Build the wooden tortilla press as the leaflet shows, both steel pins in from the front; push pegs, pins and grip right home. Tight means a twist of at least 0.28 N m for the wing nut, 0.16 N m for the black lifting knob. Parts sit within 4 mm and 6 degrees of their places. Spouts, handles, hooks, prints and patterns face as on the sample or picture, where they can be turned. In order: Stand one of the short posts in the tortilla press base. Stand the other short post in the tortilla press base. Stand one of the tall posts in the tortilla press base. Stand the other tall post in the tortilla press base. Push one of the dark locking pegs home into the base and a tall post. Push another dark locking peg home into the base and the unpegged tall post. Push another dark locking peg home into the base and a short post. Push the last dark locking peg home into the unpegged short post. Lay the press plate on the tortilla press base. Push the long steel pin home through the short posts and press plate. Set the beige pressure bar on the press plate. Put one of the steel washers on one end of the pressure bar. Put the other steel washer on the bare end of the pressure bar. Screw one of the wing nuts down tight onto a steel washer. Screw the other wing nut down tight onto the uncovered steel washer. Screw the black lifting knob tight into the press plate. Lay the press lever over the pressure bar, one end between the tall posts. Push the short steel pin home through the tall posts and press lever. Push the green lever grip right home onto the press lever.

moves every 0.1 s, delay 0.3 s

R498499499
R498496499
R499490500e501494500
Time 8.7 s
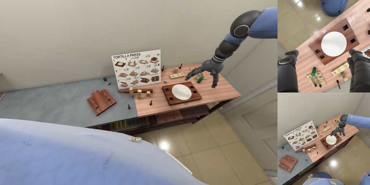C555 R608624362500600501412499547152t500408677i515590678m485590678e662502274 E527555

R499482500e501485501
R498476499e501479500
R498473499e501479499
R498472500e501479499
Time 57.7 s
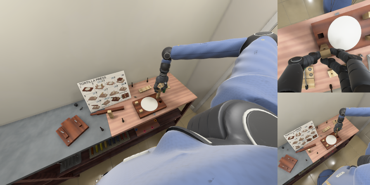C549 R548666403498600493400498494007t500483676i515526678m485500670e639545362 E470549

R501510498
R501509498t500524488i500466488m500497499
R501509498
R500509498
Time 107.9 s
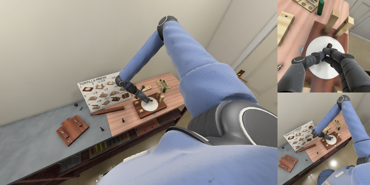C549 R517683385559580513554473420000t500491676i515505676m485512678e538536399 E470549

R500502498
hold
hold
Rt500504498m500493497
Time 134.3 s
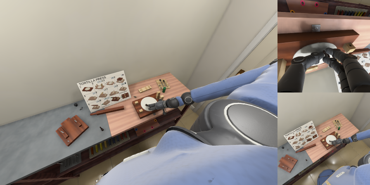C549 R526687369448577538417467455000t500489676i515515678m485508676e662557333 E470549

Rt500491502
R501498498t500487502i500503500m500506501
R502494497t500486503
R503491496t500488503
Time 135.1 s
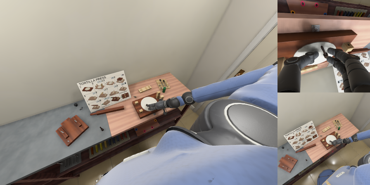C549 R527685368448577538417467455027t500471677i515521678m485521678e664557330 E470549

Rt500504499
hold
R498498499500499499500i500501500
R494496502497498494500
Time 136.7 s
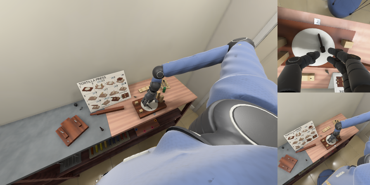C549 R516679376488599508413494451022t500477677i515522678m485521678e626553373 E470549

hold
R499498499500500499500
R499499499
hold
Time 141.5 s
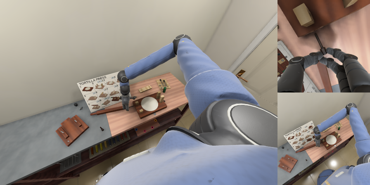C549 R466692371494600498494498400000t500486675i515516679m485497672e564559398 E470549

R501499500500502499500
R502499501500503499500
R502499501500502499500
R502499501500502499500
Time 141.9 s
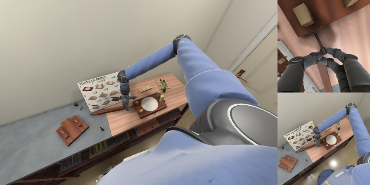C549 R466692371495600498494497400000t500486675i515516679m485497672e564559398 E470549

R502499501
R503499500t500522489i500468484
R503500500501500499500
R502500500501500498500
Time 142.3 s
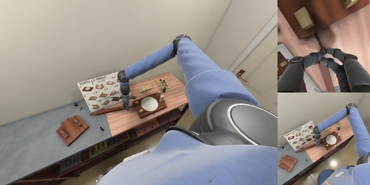C549 R467692372496600497491497400000t500486675i515516679m485497672e564559398 E470549

R502500500501500498500
R503501500502500497500
R504502501502500497500
R500498499500500500500
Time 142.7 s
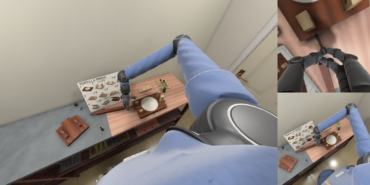C549 R468692373498600498490498400000t500487675i515516679m485497672e564559398 E470549

hold
hold
Rt500521490i500467483
hold
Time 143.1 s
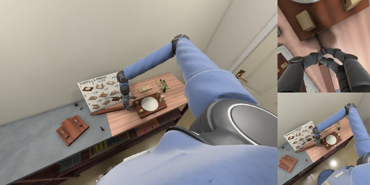C549 R469692373499600499490499400000t500487675i515516679m485497672e563558399 E470549

hold
R503501501502500496500
R505503502503499494500
R506504502503499494500
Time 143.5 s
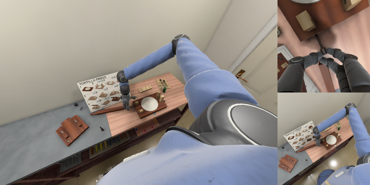C549 R469692373499600499490499400000t500486675i515516679m485496672e563558399 E470549

R507504502503500494500
R507503502503500493500
R507503502504500493500
R510503503503500495500t500525486i500472487
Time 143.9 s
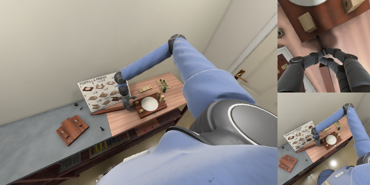C549 R470694374506600502491503400000t500487675i515516679m485497672e557558399 E470549

R510501503
hold
hold
hold
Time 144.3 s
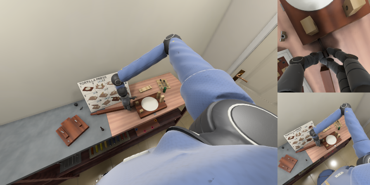C549 R472695374513599506491507401000t500489674i515518679m485497672e551558400 E470549

R503499500
R500499499t500517491i500476491m500493497
Rt500506497i500492497m500498499
Rt500499500i500501500m500501500
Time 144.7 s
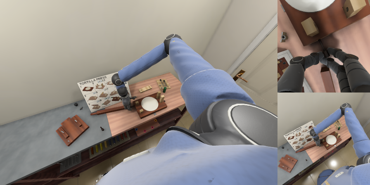C549 R473695375513599506491507401000t500490674i515519680m485497672e551558400 E470549

Rt500498500i500502500m500502500
R501499499t500497500i500502500m500504501
Rt500497500i500503500m500505501
Rt500494501i500503498m500520504
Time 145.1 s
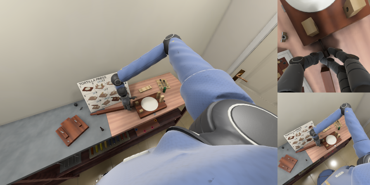C549 R472695374513599506491507401000t500488674i515522680m485498672e550558400 E470549

Rt500493502i500501498m500526506
Rt500494502i500499497m500527506
Rt500496501i500496497m500523505
R499496499i500496498m500505502
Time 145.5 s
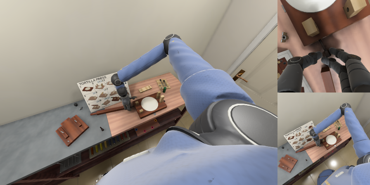C549 R472695375514599506491507401008t500484675i515526680m485503672e550558400 E470549

R499487499501501500500i500496498m500495500e502489501
R499479499501504500500i500495499m500492499e497476501
R499483497501515502500
R499493494501526504500i500498501m500497500e508494499
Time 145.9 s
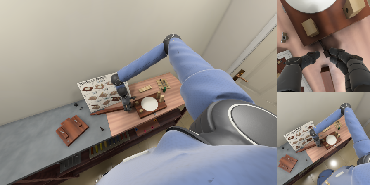C549 R472694374514599506491507401027t500478676i515526677m485529679e549558400 E470549

R499499493501530504500e512501500
R498499495501531504500i500500501e515508499
R498499494500533504500e519509499
R498499494500533504500e517510498
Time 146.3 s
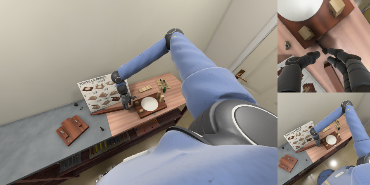C549 R472689373511599504464508407022t500478676i515521677m485522678e551551400 E470549

R499500493500532504500e519511498
R499499493500532504500e519508498
R499498493499532503500
R498498494498532502500
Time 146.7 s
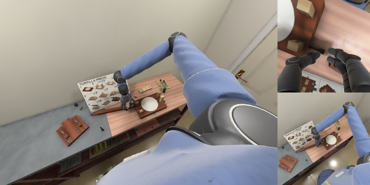C549 R471690371506600500423505437021t500478676i515521678m485522678e556555399 E470549

R498500494498533502500
R498499495498533502500
R499499494497532502500e517507497
R499499493497532502500
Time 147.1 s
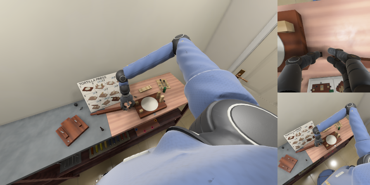C549 R470689369501600496402500481021t500478676i515521678m485522678e563558399 E470549

R499498494497532501500
R498499494496532501500
R498502494496529501500e519518494
R499505494496525500500e516516495
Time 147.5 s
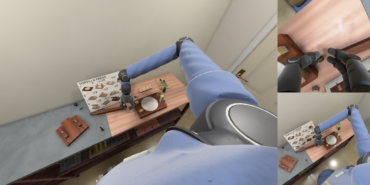C549 R470689367496600493405498532021t500478676i515521678m485522678e569561397 E470549

R500511496497515500500
R499516498
R500511499
R500503499501500500500
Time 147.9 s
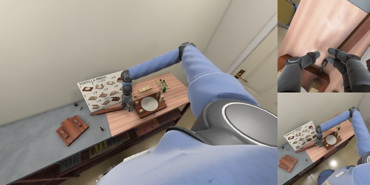C549 R469691365491599489426501567021t500478676i515521678m485522678e574568395 E470549

hold
R500499498
Ri500501501
R503497497499500501500
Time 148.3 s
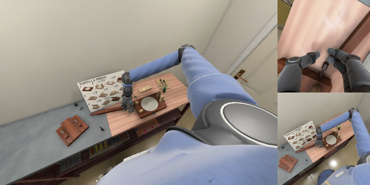C549 R469695365491599490427500568021t500478676i515521678m485522678e575571395 E470549

R506495497
R507496499
R507498501
R507500503
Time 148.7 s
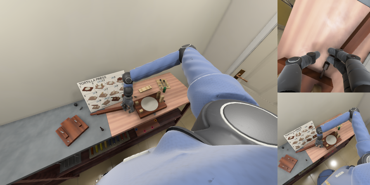C549 R470695364490599489427500568022t500478676i515522678m485521678e576571394 E470549

R508501506m500497499
R511501507m500494498
R514500507m500490497
R516500506m500484495
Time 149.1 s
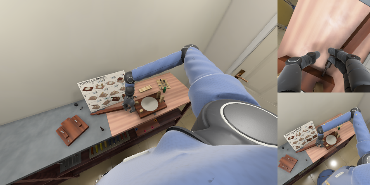C549 R473694365490599489426500568025t500478676i515522679m485528680e580571394 E470549

R518500506m500477494
R520500509m500472493
R522500511m500467491e516494496
R524500512m500462489
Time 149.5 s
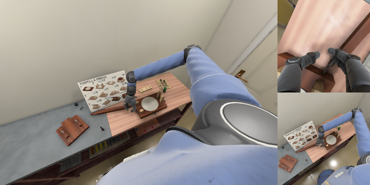C549 R475694367489599488425499566031t500478676i515522679m485540682e585571393 E470549

R521500508m500457487
R514500504i500498499m500465487
R515500504m500463486
Ri500496499m500461485
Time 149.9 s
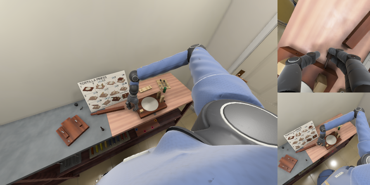C549 R480695369488599488424499565029t500477676i515524679m485534680e590570391 E470549

Ri500496498m500459483
Ri500495498m500457482
Rm500455481
Rm500454480
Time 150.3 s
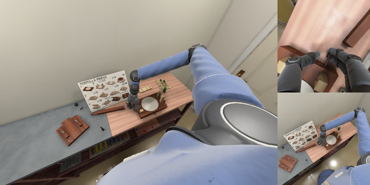C549 R481694370488599488425499566029t500477676i515524679m485533680e592569391 E470549

R515501502i500495499m500453479
R517501503i500495499m500451478
R518501504i500494499m500450477
R519501503m500450476
R518501502
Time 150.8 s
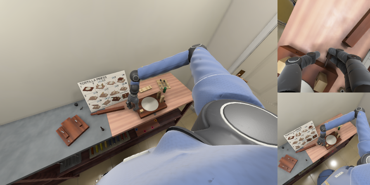C549 R481694370488599488425499566028t500477676i515523678m485532680e592569391 E470549

hold
hold
R508500499500502498500i500494498
R500498498500501499500
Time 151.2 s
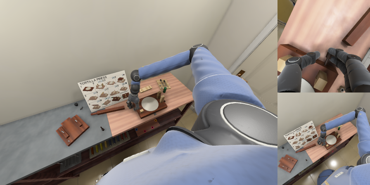C549 R482694371488599488425498566027t500477676i515523678m485531680e593569390 E470549

R494488498500501499500i500495499
R491478499500501499500i500499500e490490505
R492476498e493488504
R494481497i500503501m500472483e495490503
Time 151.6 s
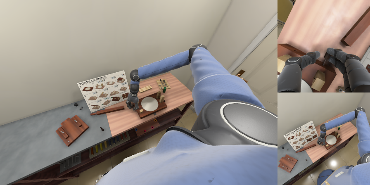C549 R480694371487598488424498565022t500477676i515518677m485526679e592569390 E470549

R494489500i500504501m500516510
Ri500504501m500524515
Rm500526514
Rm500521508
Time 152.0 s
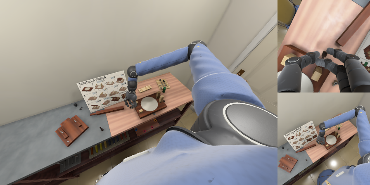C549 R476685372487599488424498565004t500476676i515518677m485487660e587565392 E470549

hold
hold
R496500492501507498500m500503501
R492502486502515496500
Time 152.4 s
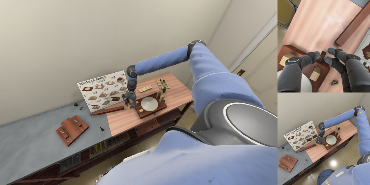C549 R475685372488599488424499565019t500477676i515521678m485517676e587564392 E470549

R489507481504520494500
R488511480505522494500
R492516486503515496500
R497517493501507499500e492510500
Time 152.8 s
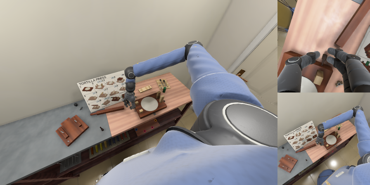C549 R473686369490599492435500576021t500477676i515521678m485521678e583566393 E470549

R500510497
R501503498500500500500
hold
hold
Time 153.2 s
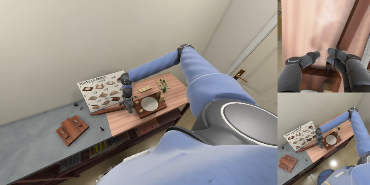C549 R471694364494600497451500587021t500477676i515521678m485521678e573571395 E470549

hold
R499498499
hold
R499498500
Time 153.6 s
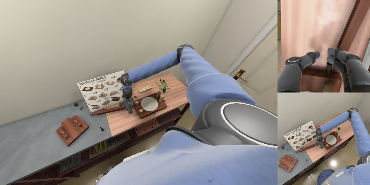C549 R471694364494600496451500587021t500477676i515521678m485521678e573571395 E470549

hold
hold
hold
R504499500
R508500501
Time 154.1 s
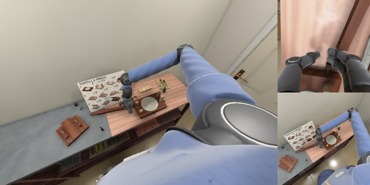C549 R471694365494600496451500587021t500477676i515521678m485521678e573571395 E470549

R508501503
R508501505
R511502506
R516502507
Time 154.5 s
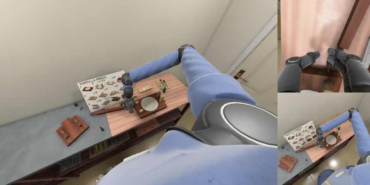C549 R472694365493600496450500587022t500477676i515521678m485522678e575571395 E470549

R519501508
R521501508m500494498
R521501508m500493498
R519500508501503498500m500492498
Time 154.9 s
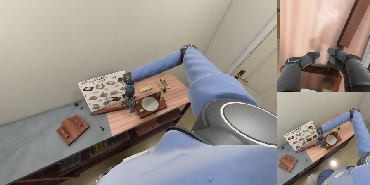C549 R475694367493600496449500586024t500477676i515521678m485527679e580571395 E470549

R516500507m500491497
R514501506
Rm500491497
Rm500490497
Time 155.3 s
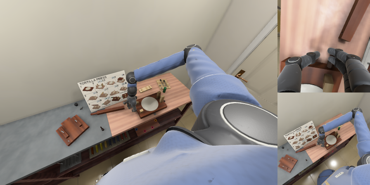C549 R479694369493600496448499585024t500477676i515521678m485525679e584571393 E470549

Rm500490497
Rm500489497
R511500504
R504500501501502499500
